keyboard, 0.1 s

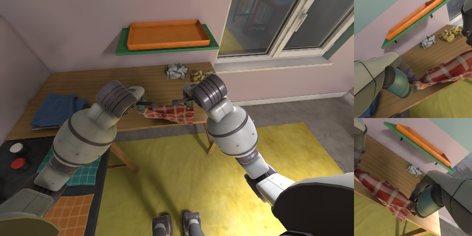R 54 487 424, -2 100 9, -11 -9 99, 0, tips 21 52 151, 29 70 153, 6 69 153. L -164 488 402, -1 100 10, 12 10 -99, 0, tips 21 -52 152, 30 -70 155, 6 -65 153. Base. Head -6 54. Camera 749, 0 81 58, 100 0 0

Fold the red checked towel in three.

R> d1 r14 w1 L> r14
